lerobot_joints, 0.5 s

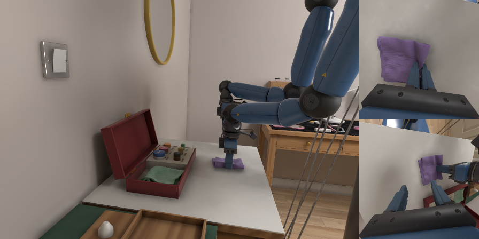R joints 24 2 95 26 -111 -26, 398 -260 119, -7 48 -87, -13 87 48, 60. L joints -44 10 71 3 -77 46, 377 -86 19, 1 -9 -100, -5 100 -9, 10. Torso joints 794. Base. Camera 388 846 404, 21 -96 -21, -98 -22 3
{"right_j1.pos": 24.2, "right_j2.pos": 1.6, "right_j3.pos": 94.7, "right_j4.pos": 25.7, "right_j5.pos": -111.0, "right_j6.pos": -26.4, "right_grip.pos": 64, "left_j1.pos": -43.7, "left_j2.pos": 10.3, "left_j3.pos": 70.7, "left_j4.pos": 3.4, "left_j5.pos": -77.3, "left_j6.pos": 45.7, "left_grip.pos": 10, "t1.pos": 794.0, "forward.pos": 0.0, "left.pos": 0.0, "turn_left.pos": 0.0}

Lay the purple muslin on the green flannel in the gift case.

{"right_j1.pos": 24.3, "right_j2.pos": 1.6, "right_j3.pos": 94.6, "right_j4.pos": 25.7, "right_j5.pos": -111.0, "right_j6.pos": -26.4, "right_grip.pos": 64, "left_j1.pos": -38.4, "left_j2.pos": 5.8, "left_j3.pos": 84.7, "left_j4.pos": 3.0, "left_j5.pos": -89.1, "left_j6.pos": 10.0, "left_grip.pos": 0, "t1.pos": 794.0, "forward.pos": 0.0, "left.pos": -0.1, "turn_left.pos": 0.0}
